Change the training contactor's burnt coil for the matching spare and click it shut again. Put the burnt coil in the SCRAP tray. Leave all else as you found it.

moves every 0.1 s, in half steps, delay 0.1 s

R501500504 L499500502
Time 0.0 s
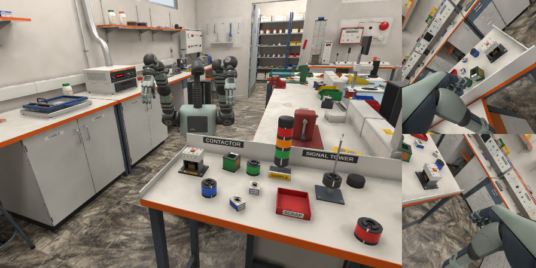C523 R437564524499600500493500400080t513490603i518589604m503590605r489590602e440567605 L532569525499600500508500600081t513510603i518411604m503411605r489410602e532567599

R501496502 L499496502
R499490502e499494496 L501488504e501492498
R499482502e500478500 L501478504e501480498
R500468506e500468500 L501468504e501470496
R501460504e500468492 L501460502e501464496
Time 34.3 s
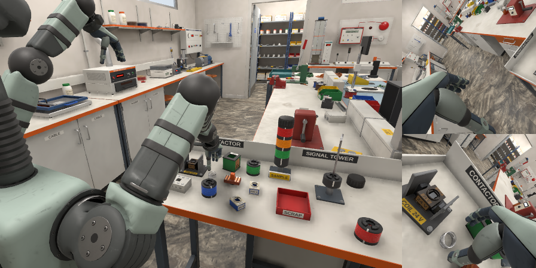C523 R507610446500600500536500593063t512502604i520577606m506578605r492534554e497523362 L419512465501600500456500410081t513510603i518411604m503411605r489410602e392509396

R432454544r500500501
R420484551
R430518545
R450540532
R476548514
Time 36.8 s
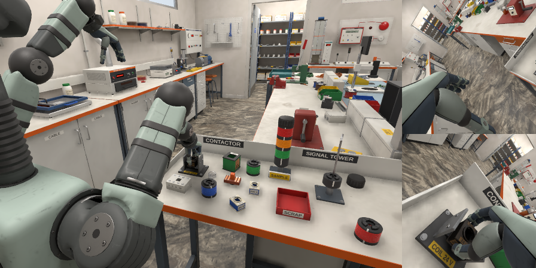C523 R487614460500600500536500593039t513515604i520567605m506567605r492534552e483529375 L419512465501600500456500410081t513510603i518411604m503411605r489410602e392509396

R506422491
R517420484500498500500r500500498e513468468
R544444466500494500500
R571474451500492500500
R584494442500490500500t501514498r500501498
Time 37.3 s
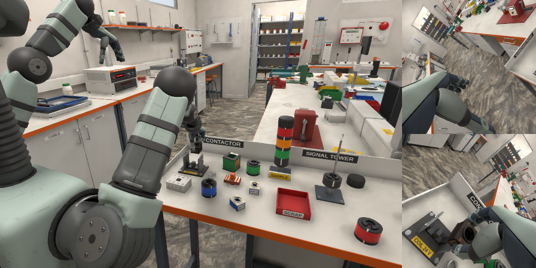C523 R494598454500600500533500594039t513514604i520566605m506566605r492534549e486520367 L419512465501600500457500410081t513510603i518411604m503411605r489410602e392509396

R585498438500490500500
R582498439500490500500
R581498439500490500500
R581500439500490500500r500501500
R582500439500490500500
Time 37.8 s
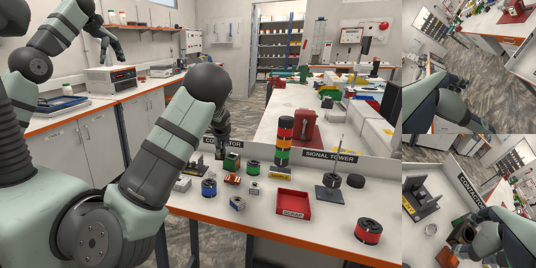C523 R517597438500600500524500597039t513514604i520566605m506566605r492535547e502517351 L419512465501600500456500410081t513510603i518411604m503411605r489410602e392509396

R584498440500490500500
R582498439500490500500
R580498441500492500500
R580500441500492500500
R582498441500490500500
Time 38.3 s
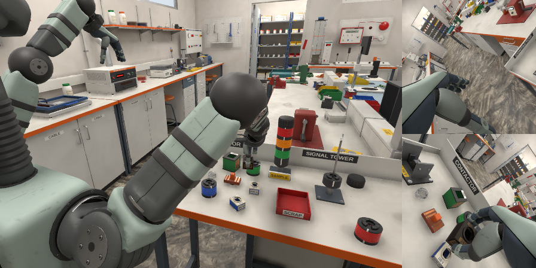C523 R540597422500600500515500599039t513514604i520566605m506566605r492536547e513520337 L420512464501600500456500410081t513510603i518411604m503411605r489410602e392509397

R582498441500490500500
R581498439501490498500
R578500440501490498500
R575510445498492499500
R567524452498492499500
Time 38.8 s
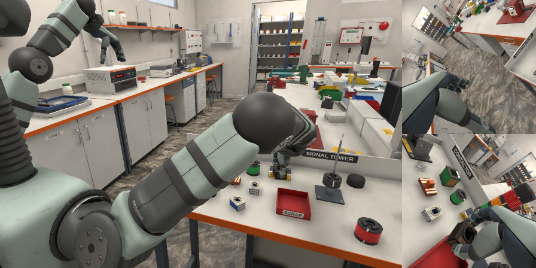C523 R563598406500600501505499600039t513514604i520566605m506566605r492536547e521526327 L420512464501600500456500410081t513510603i518411604m503411605r489410602e392509397

R547542465
R527554478500498500500
R511552490
R501540496
R497522497501500498500
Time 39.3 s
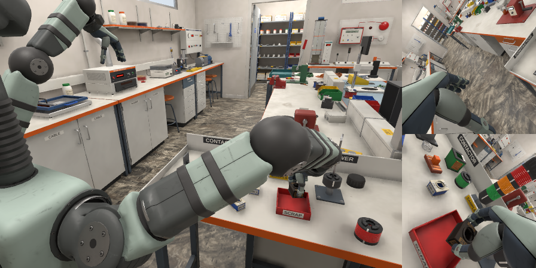C523 R573611399499600500502500600039t513514604i520566605m506566605r492536547e527535327 L420512464501600500456500410081t513510603i518411604m503411605r489410602e392509397

hold
hold
hold
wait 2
R496498501
R493496502
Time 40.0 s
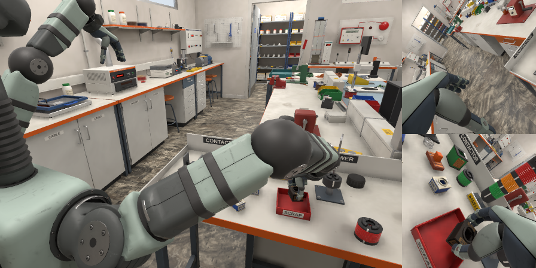C523 R573612399500600500502500600039t513514604i520566605m506566605r492536547e528536327 L420512464501600500456500410081t513510603i518411604m503411605r489410602e392509397

R494496500
hold
hold
R494514500e508516500
R491530502e512522503
R494534500e510522509
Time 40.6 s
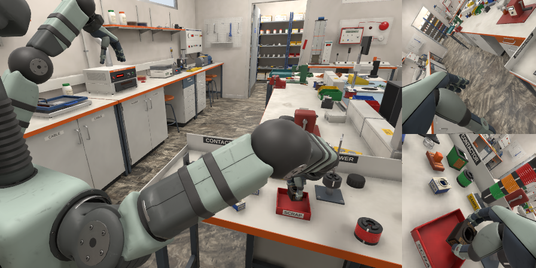C523 R572614400500600500502500600039t513514604i520566605m506566605r492536547e528537327 L419512464501600500456500410081t513510603i518411604m503411605r489410602e392509397

R496530499e508518510
R498522499
R496516499
hold
R497502497
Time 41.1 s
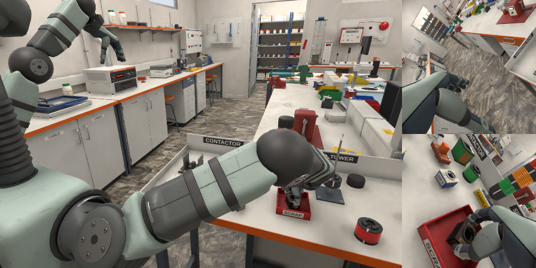C523 R572622400500600500502500600039t513514604i520566605m506566605r492536547e530541328 L420512464501600500456500410081t513510603i518411604m503411605r489410602e392509397

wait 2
Rt501508499i499497500m500496500
R497500497t500501500i500500501m500499500
Rt500499500i500501500m500501500
R498500499
Rt500499500i500501500m500501500
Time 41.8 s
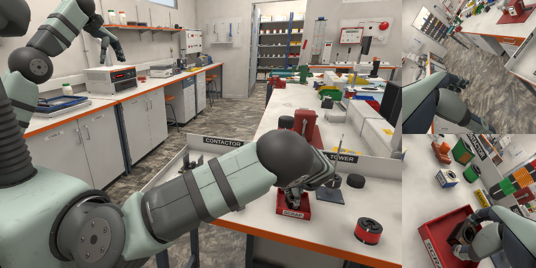C523 R572622400500600500502500600042t513513604i520567606m506567605r492536547e530541328 L419512464501600500456500410081t513510603i518411604m503411605r489410602e392509397

R496492499t500499500i500501500m500501500
R497476497t500495500i500505500m500505500
R492458498500498500500t500491500i500508500m500508500r500499504
R477440500500492500500t500490500i500510500m500510500r500498505
R459434499500486500500i500506500m500506500r500498505
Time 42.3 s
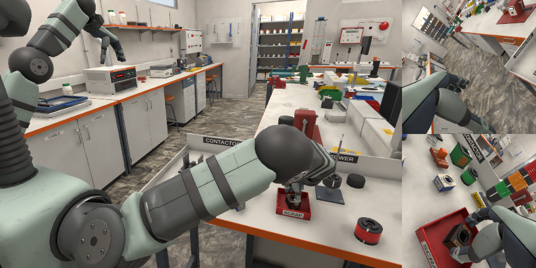C523 R571616400500600500501500600055t513506605i520574605m506573605r492535549e529539327 L420512464501600500456500410081t513510603i518411604m503411605r489410602e392509397

R432448498500478500500r500499504
R412470497500472500500r500500503
R403486499500468500500
R403496499500468500500
R401498498500468500500r500500501
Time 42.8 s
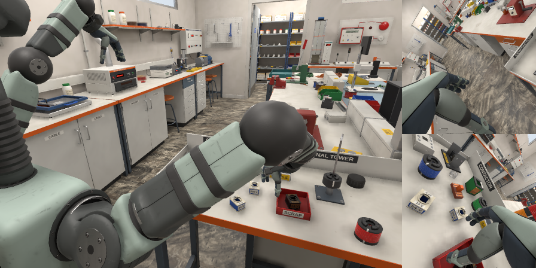C523 R550607400500600500477500597064t513501604i520578605m506578605r492534555e523528322 L419512464501600500456500410081t513510603i518411604m503411605r489410602e392509397

R403502499500468500500
R409510499500470500500
R424520498500474500500m499501500
R451530497500484500500
R476532498499492502500e514518510
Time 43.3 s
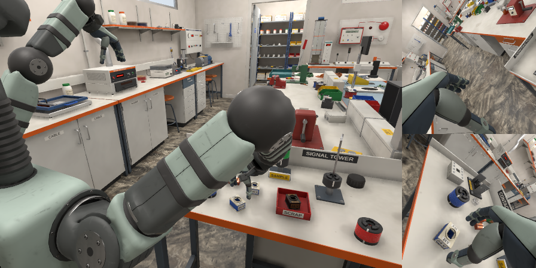C523 R528610400501600500452500588064t513501604i520578605m505578605r492534555e519523323 L419512464501600500456500410081t513510603i518411604m503411605r489410602e392509397

R490520499e511516505
Re505506503
hold
hold
R498514501t500502500i500499500m500498500
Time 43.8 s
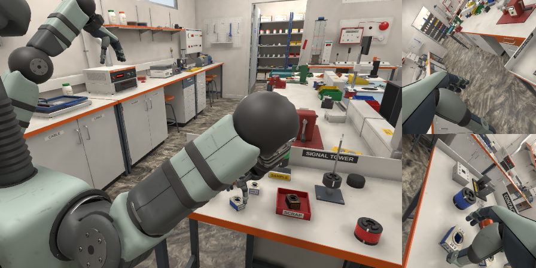C523 R526614400500600500450500587065t513501604i520578605m505578605r492534555e521525324 L420512464501600500456500410081t513510603i518411604m503411605r489410602e392509397

R499528502t500506500i500495500m500495500
R499534502t500509500i500492500m500491500
R498532499t500511500i500490500m500490500
R498522499t500511500i500489500m500489500
R498510499t500502500i500499500m500499500
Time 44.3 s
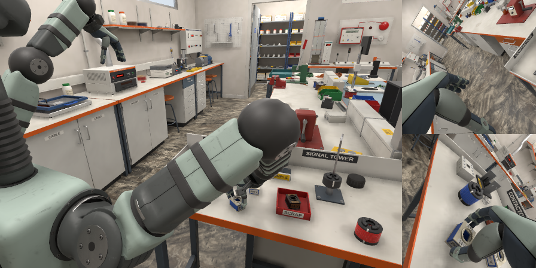C523 R526622400500600499450500587045t513511604i520568605m505569605r492534555e523528327 L420512465501600500456500410081t513510603i518411604m503411605r489410602e392509397

Rt500506499i499498499m500498499r500500498
Rt500512498i499496499m500496499
Rt501513498i499494499m500494499r500500497
R496496499t501513498i500492500m500492499
R496480499t501513498r500500498
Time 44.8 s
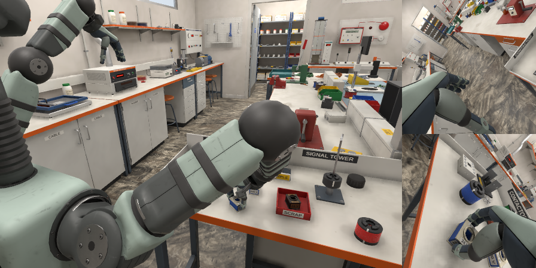C523 R526623400500600500450500587040t513514604i520567605m505567605r492534553e524529328 L420512464501600500456500410081t513510603i518411604m503411605r489410602e392509397

R496458499r500500498
R497432497r500500498
R496414501500502500500
R485410517501508498500t501514498i499493499r500500498
R474420536500516500500
